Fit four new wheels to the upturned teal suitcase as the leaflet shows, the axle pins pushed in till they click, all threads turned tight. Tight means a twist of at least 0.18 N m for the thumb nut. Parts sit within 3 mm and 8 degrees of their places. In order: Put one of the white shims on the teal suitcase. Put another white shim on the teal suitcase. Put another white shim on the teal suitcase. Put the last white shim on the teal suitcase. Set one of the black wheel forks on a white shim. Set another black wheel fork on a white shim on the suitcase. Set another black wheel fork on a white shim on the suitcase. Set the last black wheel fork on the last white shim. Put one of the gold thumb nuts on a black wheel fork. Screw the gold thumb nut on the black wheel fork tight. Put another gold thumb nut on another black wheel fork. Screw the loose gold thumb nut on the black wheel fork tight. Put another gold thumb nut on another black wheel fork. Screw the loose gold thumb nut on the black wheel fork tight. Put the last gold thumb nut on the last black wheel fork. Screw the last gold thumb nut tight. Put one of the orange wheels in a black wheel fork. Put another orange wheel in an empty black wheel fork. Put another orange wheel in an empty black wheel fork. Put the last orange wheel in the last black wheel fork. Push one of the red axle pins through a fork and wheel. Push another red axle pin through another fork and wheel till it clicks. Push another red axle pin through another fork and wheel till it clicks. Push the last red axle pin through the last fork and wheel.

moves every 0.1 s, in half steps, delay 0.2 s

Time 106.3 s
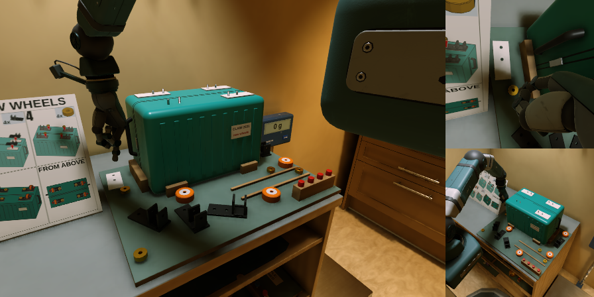C524 R431563377484578440534561571000t533578595i529610621m505540564e492450348

R503528501
hold
hold
hold
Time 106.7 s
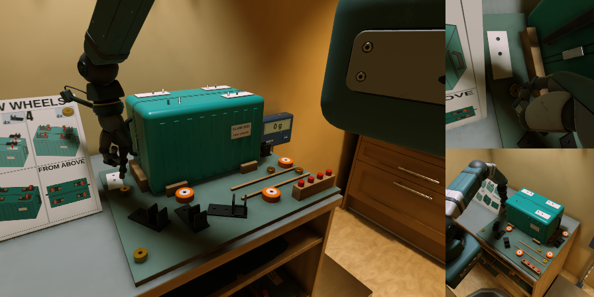C524 R431571377483578441537561570000t533578595i529610621m505540564e492457349

R487514506501500502500
R476528510501498504500
R475536508
R483534506501498502500
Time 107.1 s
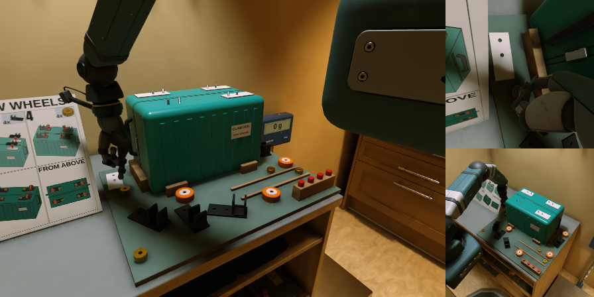C524 R429574378482579441536561571000t533578595i529610621m505540564e491462349

R491528505
R497522503
R500518500
R504514499
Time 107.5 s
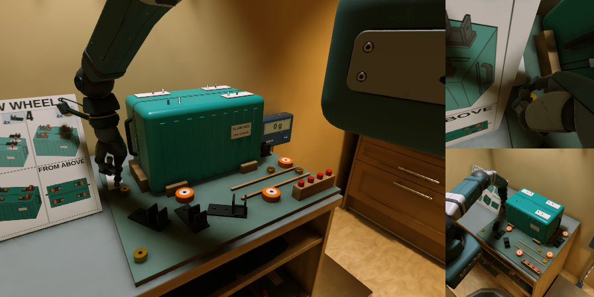C524 R427580379482579441535561571000t533578595i529610621m505540564e491472349

R515508495499500498500
R529502492496502495500
R537498490495502491500
R535498490495502491500
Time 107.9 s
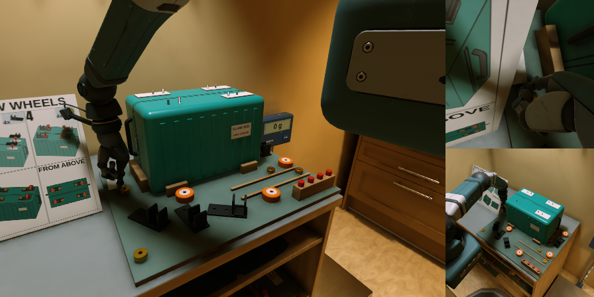C524 R430582378483578440536561570000t533578595i529609621m505540564e491471349

R521500493
hold
R502500499
hold
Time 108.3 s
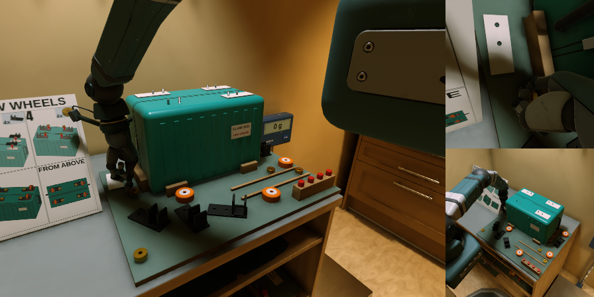C524 R434582377485578439539562568000t533578595i529609621m505540564e492467350

R500500500500502500500
R497500505502514499500i499501500
R493500511504526499500
R494500513504534499500
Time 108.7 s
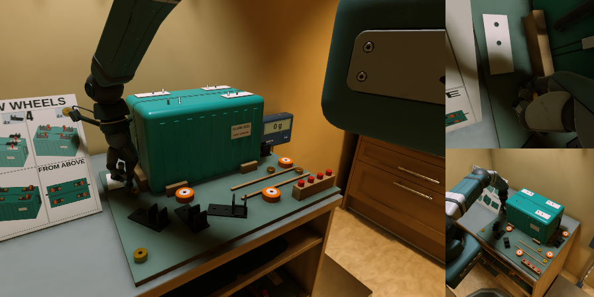C524 R434582377483578440542561567000t533578595i529610621m505540564e492467350

R494500513506536498500
R496500512506538498500i500499500
R496500512506538498500
R494500513506536498500
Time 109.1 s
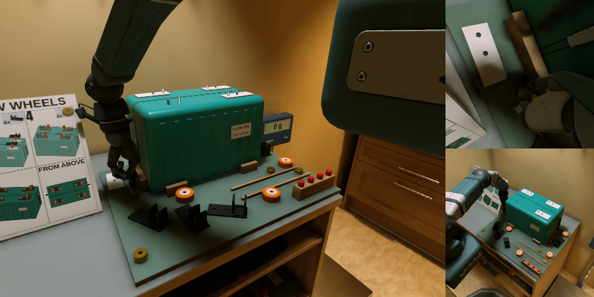C524 R432582380470580449559558556000t533578595i528610621m505540564e492468350

R494502513504536499500
R496502512504538499500i500503499
R498502513504538501500
R500502513504538501500i500506498
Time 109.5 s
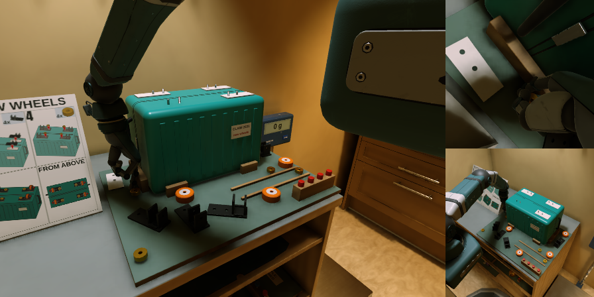C524 R430582383458582461572556541000t533578595i529606623m505540564e492469350

R500502513504538499500
R502502512504538499500i499506498
R502502512504540499500
R500502513504540499500
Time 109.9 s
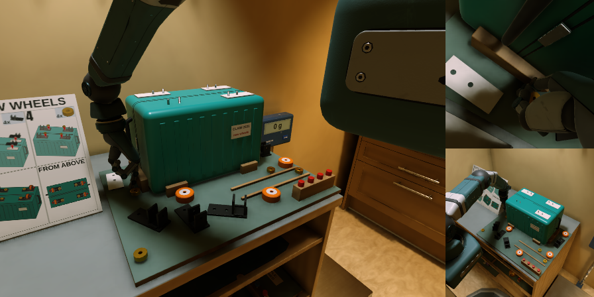C524 R428583386450583476580555523000t533578595i529606623m505540564e492470350

R500504513504538499500i499506497
R498504511504538499500i499507497
R498504511504538499500i500508496
R498504511504538499500i501510496
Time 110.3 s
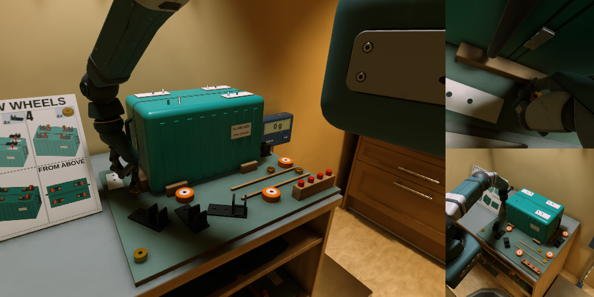C524 R426583389446584493584554501000t533578595i528606623m505540564e492472349

R496502512504538499500
R496502512504538501500i502507497
R495502510504534501500
R504502499502522499500
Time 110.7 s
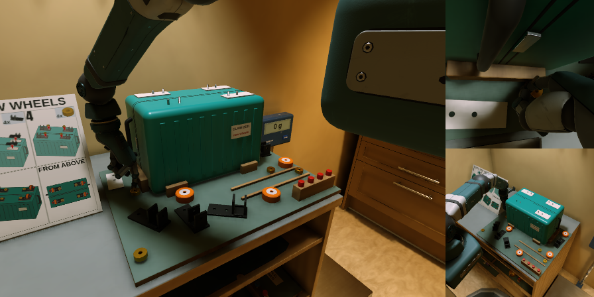C524 R425583393447584511581554479000t533578595i528615619m505540564e492476349

R514502485499510496500i500496502
R523502473496504495500i499497501
R526504470496502495500i499497501
R527502468496502495500i499497501
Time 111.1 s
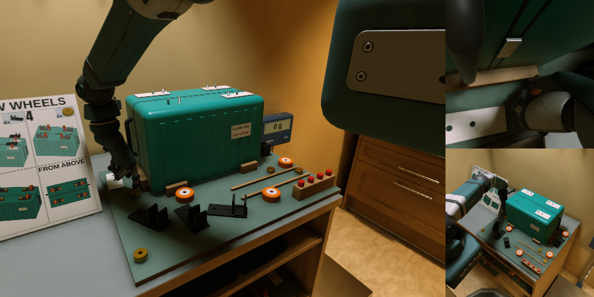C524 R427584390450585516580553470000t533578595i529613620m505540564e491473348

R526502470496502495500
R519502481498502494500
R506500494
hold
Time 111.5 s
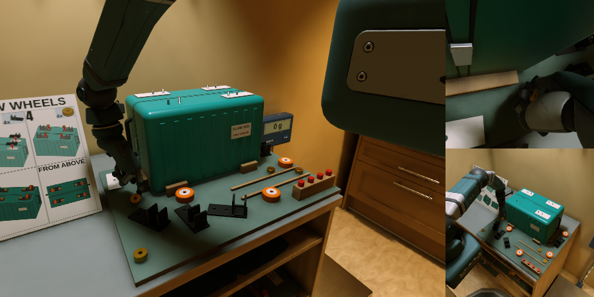C524 R433584385453587515581549468000t533578595i529610621m505540564e490467347

R500500500500500500500
hold
hold
hold
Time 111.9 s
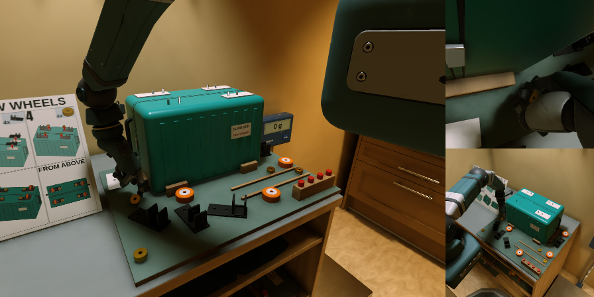C524 R433584384454587515581549468000t533578595i529610621m505540564e490467347

R493478492499488503500
R487460481499476504500
R490462472500462506500
R495476468499454509500
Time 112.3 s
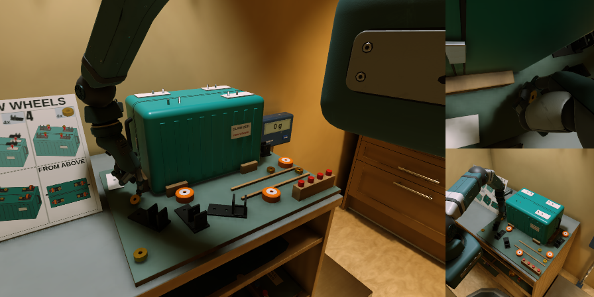C524 R431580383451587511583550475000t533578595i529610621m505540564e489462346

R502486468499446509500
R504490467501440510500
R509492470502438512500
R511494471504438511500
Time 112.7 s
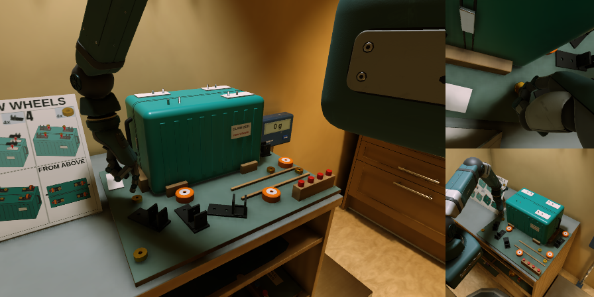C524 R431576375445583491583556507000t533578595i529610621m505540564e489452344

R514498474506440511500
R518502477506440511500
R521502480508438510500
R521502482510438511500
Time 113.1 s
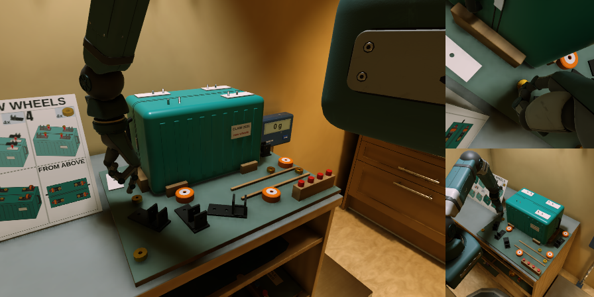C524 R434576368447579469567561543000t533578595i529610621m505540564e490446343

R520502483512440511500
R522504484514440510500
R523506486516440509500
R521504489518440509500
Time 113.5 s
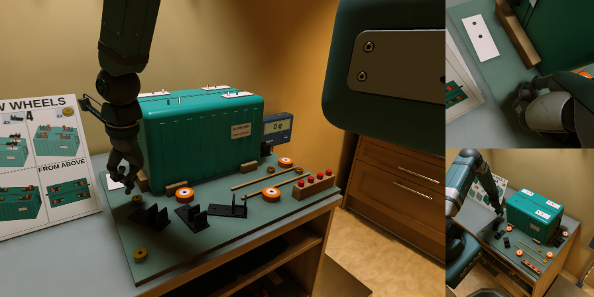C524 R439576364458579454536560571000t533578595i529610621m505540564e491442344

R522504490520442508500
R523506492522442507500
R523506494523442507500
R522504497525444506500
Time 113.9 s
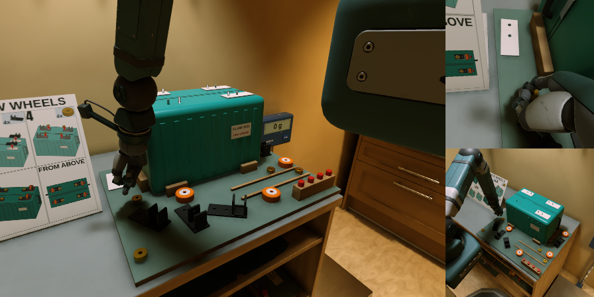C524 R444578362474583451497550587000t533578595i529610621m505540564e492440344

R522506501527444506500
R523506505529446505500
R523506507531446504500
R523508511532448502500
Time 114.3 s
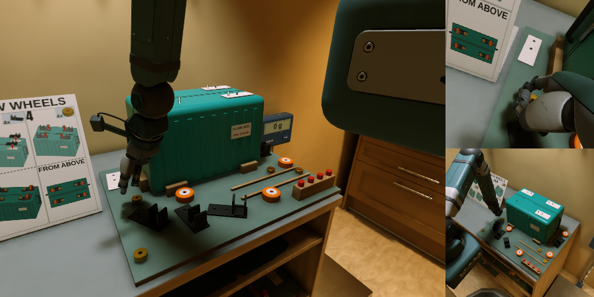C524 R449579363489591461460532586000t533578595i529610621m505540564e493439346

R522510516536448500500
R522510520538450500500
R524510526538454500500
R523512530537460498500
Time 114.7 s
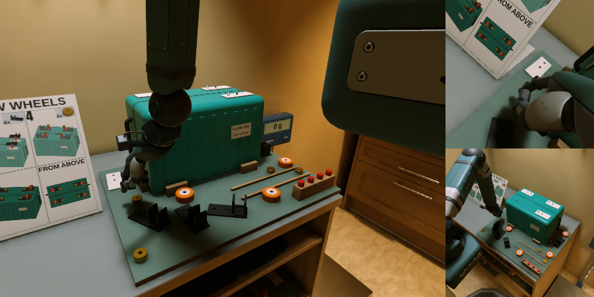C524 R455581367498599483429511570000t533578595i529610621m505540564e494441348

R520514533533466497500
R516516535528474497500
R510512524518484498500
hold
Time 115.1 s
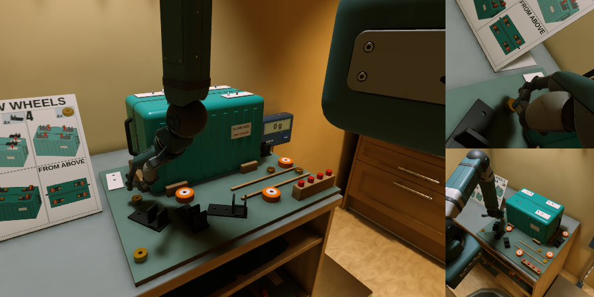C524 R458584375501600508414497551000t533578595i529610621m505540564e495445352

hold
hold
R487496492503492495500
R475494489506482492500
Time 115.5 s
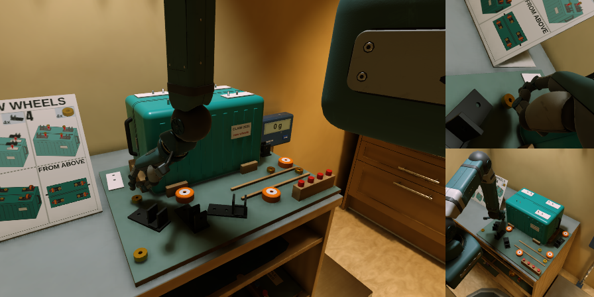C524 R459585376501599511413496548000t533578595i529610621m505540564e496446352

R479494505506484492500
R491498524506492492500
R499500523
hold
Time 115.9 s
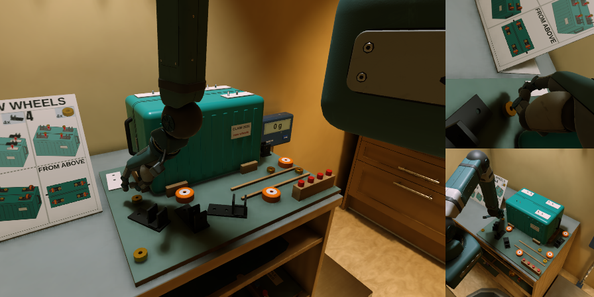C524 R456584377506599515408499540000t533578595i529610621m505540564e495445351

R500500500499500498500
hold
R500498500500500500500
R500502500500500500500
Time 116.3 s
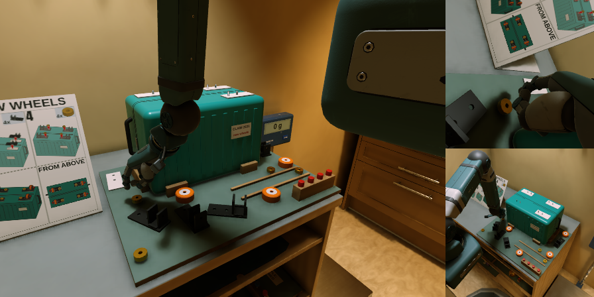C524 R456584378507599515408501539000t533578595i529610621m505540564e495445352

R498512501496500495500
R497524499492500490500
R497524499493500492500
R498520501
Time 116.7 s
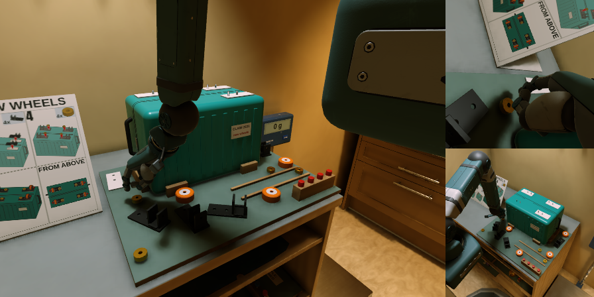C524 R456586378511599513408505539000t533578595i529610621m505540564e495447352

R500516500
R502512499
R515506495500500500500
R532502487
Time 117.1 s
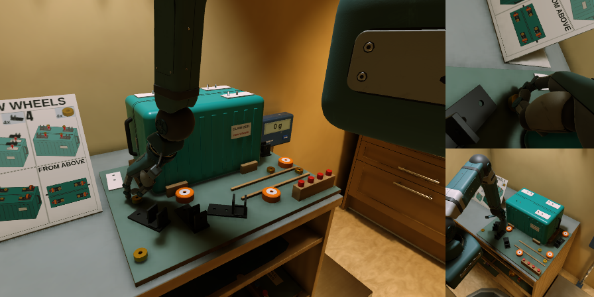C524 R455590378512599511408507539000t533578595i529610621m505540564e494450352

R539500485500502500500
R539500485
R540500487500504500500
R538500487
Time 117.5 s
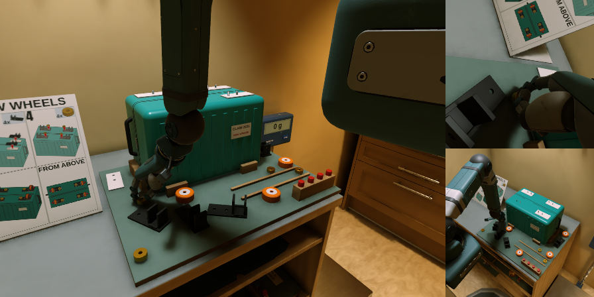C524 R463590375512599512409507540000t533578595i529610621m505540564e495449353

R525500492
hold
hold
hold
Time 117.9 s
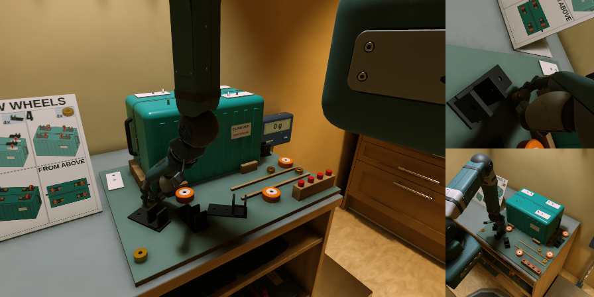C524 R468590374512599512409506541000t533578595i529610621m505540564e496448354

hold
hold
R491458492497506503500
R482418485492512507500
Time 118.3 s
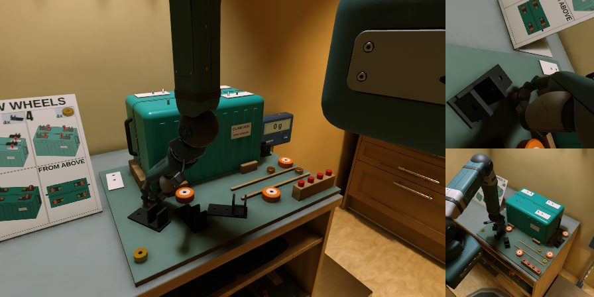C524 R468590374512599511409507541000t533578595i529610621m505540564e496448354

R471406476485520511500
R463416472477530514500
R454422476472540516500
R449428479470544517500
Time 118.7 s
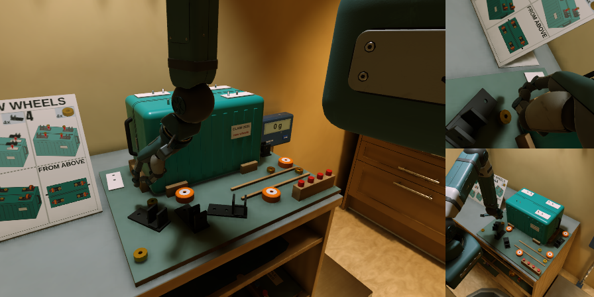C524 R462573369506600500416505553000t533578595i529610621m505540564e498432348

R446434484470546518500
R447438493468548517500
R447444505468550517500
R448450515470550517500
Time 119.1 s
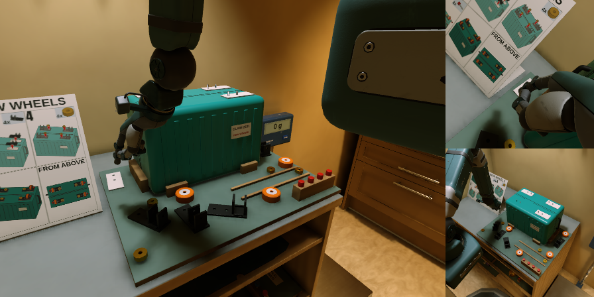C524 R451559365490597478437510577000t533578595i529610621m505540564e500422342

R451456523471552514500
R452460533471552514500
R453464543473552513500
R455468553473552513500
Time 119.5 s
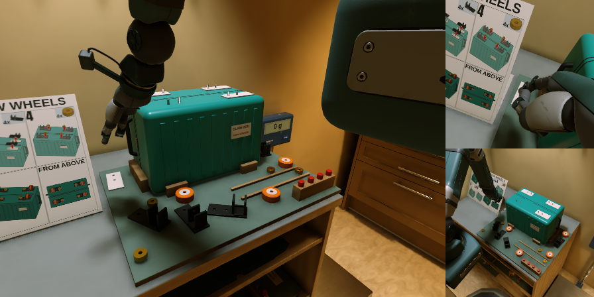C524 R439549369469589466467524591000t533578595i529610621m505540564e502418341

R455472562475554513500
R455474568475554513500
R455478572475554513500
R452480577475554513500
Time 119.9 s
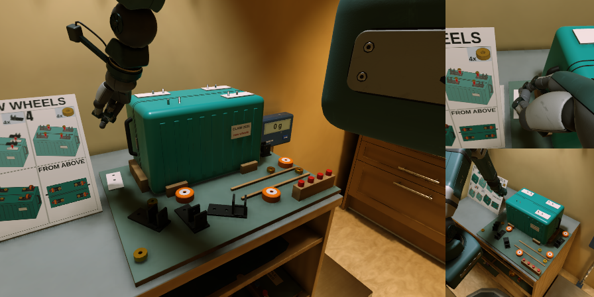C524 R428542381448578465500541591000t533578595i529610621m505540564e502420343

R452484584477554512500
R452486588477554514500
R450490589477556514500
R449496587477556514500
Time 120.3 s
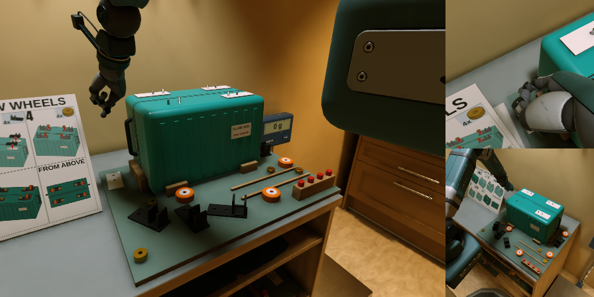C524 R417538398430567477530557576000t533578595i529610621m505540564e500428348

R448504583477554514500
R447512575478554516500
R453526556479554518500
R461542534479554520500
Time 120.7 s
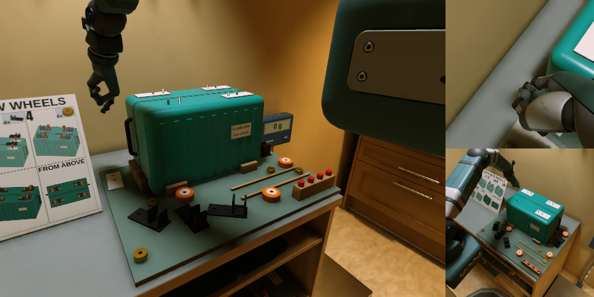C524 R405538415418558497549572549000t533578595i529610621m505540564e496445353

R475562506480552522500
R491580480482548521500
R506588460484540520500
R513586451486532515500
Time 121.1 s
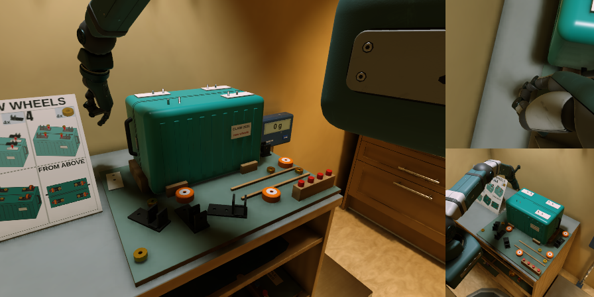C524 R399551418414547520551584518000t533578595i529610621m505540564e493463353

R512574449489520510500
R511560456494512506500
R506534473497504503500
hold
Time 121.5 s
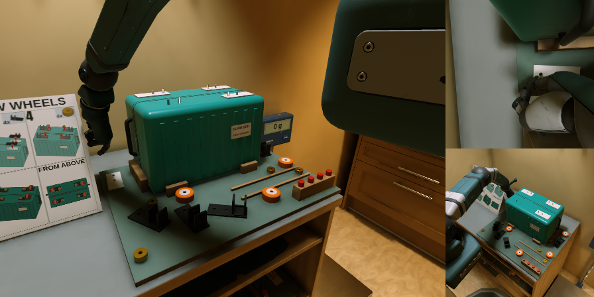C524 R402566409415542531545589503000t533578595i529610621m505540564e491466350

hold
hold
R506514511500502500500
R509528520500504500500
R511536521
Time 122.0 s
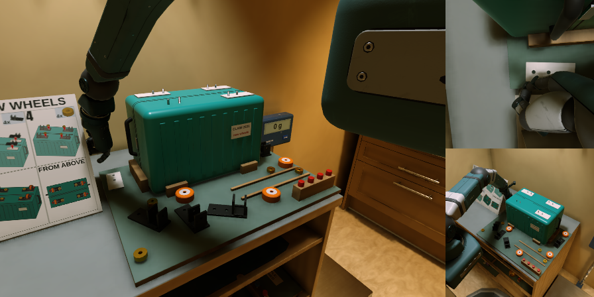C524 R402568408415542531545589502000t533578595i529610621m505540564e491468349

R508534516500502500500
R504530507
R501522504
R501516502
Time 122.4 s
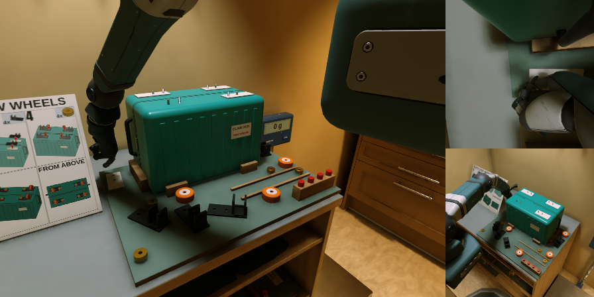C524 R404575411416542533545589501000t533578595i529610621m505540564e493477350

R504516499497502499500
R513508489493502492500
R525504479489502485500
R531502473485504482500
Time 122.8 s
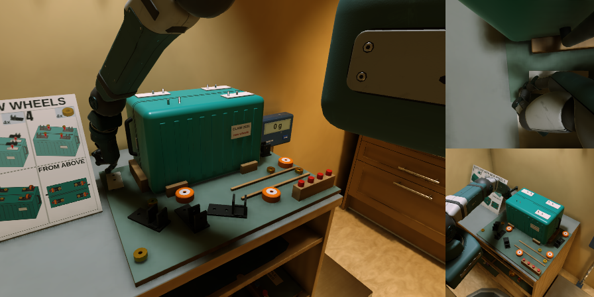C524 R404579411416543533546589500000t533578595i529609621m505540564e493479350

R531502473485504482500
R529502473485504482500
R527502474485504482500i500502500
R517502482
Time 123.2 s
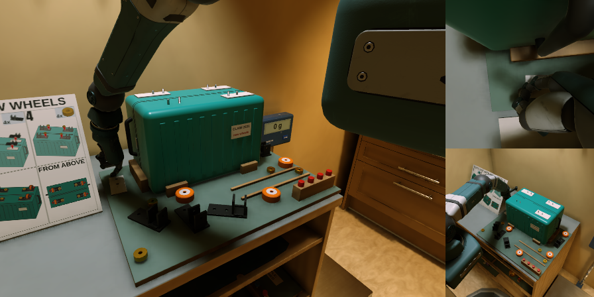C524 R411580406423557530557582490000t533578595i529608622m505540564e492474350

R506502494496500495500i500503499
R502502499
hold
R499500498500498500500
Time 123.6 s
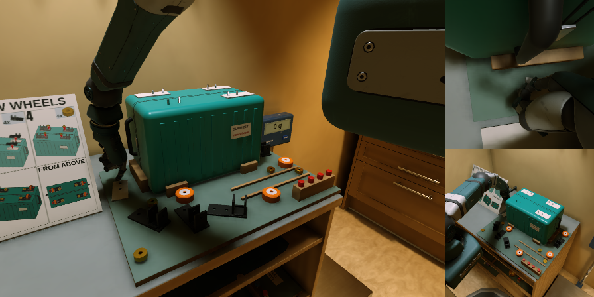C524 R414580403428564528562577485000t533578595i529608622m505540564e492473350

R490500497505486503500i500504498
R484500495510476503500
R492502490507480502500
R506504481i501500500
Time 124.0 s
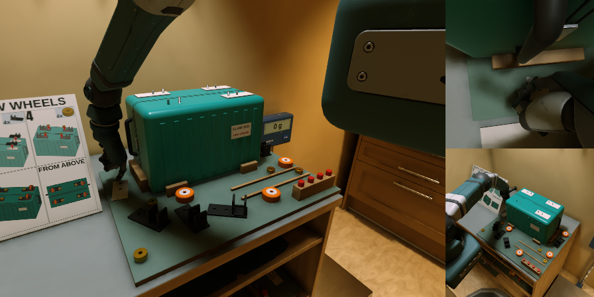C524 R413580402426563525563577491000t533578595i528612621m505540564e492473350

R518504471
R526500466501498502500i499501500
R530500463
R530500464500498500500i499503500
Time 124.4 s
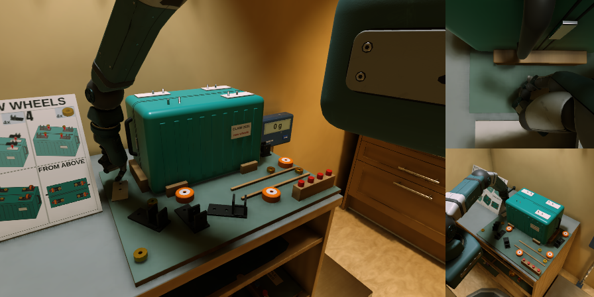C524 R415580398424562521563578497000t533578595i530609621m505540564e491465349

R528500465i499503499
R527500468
R516502478
Ri499504499
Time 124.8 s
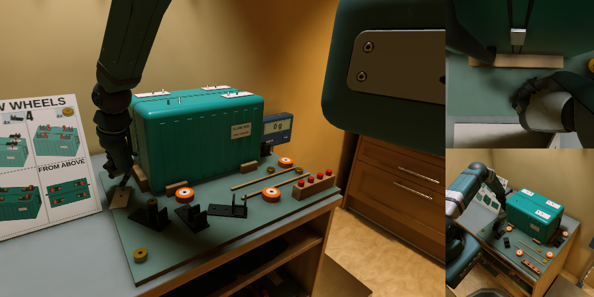C524 R422580391424561520562578498000t533578595i529609622m505540564e491457348

R499502498
Ri498503499
R499502496500498500500
R494502487
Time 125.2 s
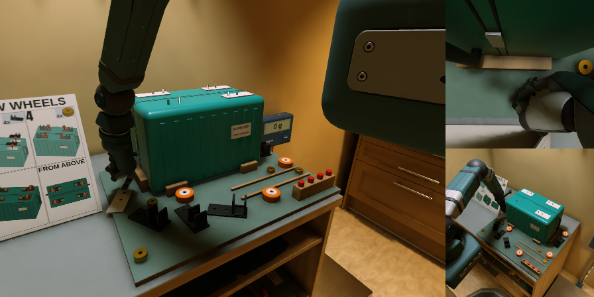C524 R423580390424561520562578498000t533578595i529609622m505540564e491456348

R488502477501496502500i499504498
R485502467501494502500
R485502463501494502500
R485502461501494502500i497502499
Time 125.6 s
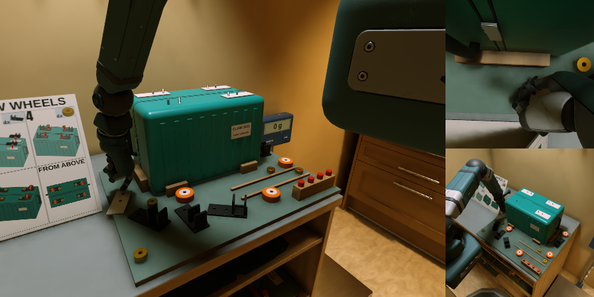C524 R422580386423561518562579500000t533578595i530611621m505540564e490456346

R485502461501494502500
R484502459501494504500
R485502463501496504500
R495502474i497501500
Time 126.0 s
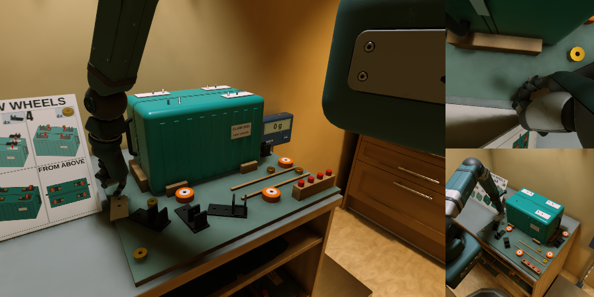C524 R420580379421560515561579504000t533578595i529611621m505540564e488454343

R508502487
R519502494500502500500
R522500497500504500500
R516500499
